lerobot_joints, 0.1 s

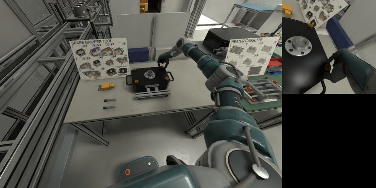R joints 77 51 -73 51 102 -59 -38, 689 -373 956, -1 2 -100, 86 51 0, 19, tips 12 22 124, 18 68 126, 6 44 73, -10 41 65, -21 40 59. Torso joints 708. Base. Head -17 52. Camera 126 -27 1422, 59 -18 -79, -29 -96 0
{"j1.pos": 76.6, "j2.pos": 50.6, "j3.pos": -73.4, "j4.pos": 51.2, "j5.pos": 102.0, "j6.pos": -58.8, "j7.pos": -37.7, "grip.pos": 19, "thumb_x.pos": 12.4, "thumb_y.pos": 22.2, "thumb_z.pos": 124.3, "index_x.pos": 18.2, "index_y.pos": 67.8, "index_z.pos": 126.1, "middle_x.pos": 6.4, "middle_y.pos": 44.0, "middle_z.pos": 72.9, "ring_x.pos": -10.1, "ring_y.pos": 40.9, "ring_z.pos": 65.2, "little_x.pos": -21.0, "little_y.pos": 40.1, "little_z.pos": 58.9, "t1.pos": 707.5, "forward.pos": 0.0, "left.pos": 0.0, "turn_left.pos": 0.0, "pan.pos": -16.9, "tilt.pos": 52.0}

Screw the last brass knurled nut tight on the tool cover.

{"j1.pos": 76.6, "j2.pos": 50.6, "j3.pos": -73.4, "j4.pos": 51.2, "j5.pos": 102.0, "j6.pos": -58.8, "j7.pos": -37.7, "grip.pos": 10, "thumb_x.pos": -2.6, "thumb_y.pos": 29.2, "thumb_z.pos": 124.3, "index_x.pos": 32.2, "index_y.pos": 60.8, "index_z.pos": 126.1, "middle_x.pos": 6.4, "middle_y.pos": 43.9, "middle_z.pos": 72.9, "ring_x.pos": -10.1, "ring_y.pos": 40.9, "ring_z.pos": 65.3, "little_x.pos": -20.7, "little_y.pos": 40.1, "little_z.pos": 59.0, "t1.pos": 707.5, "forward.pos": 0.0, "left.pos": 0.0, "turn_left.pos": 0.0, "pan.pos": -16.9, "tilt.pos": 52.0}
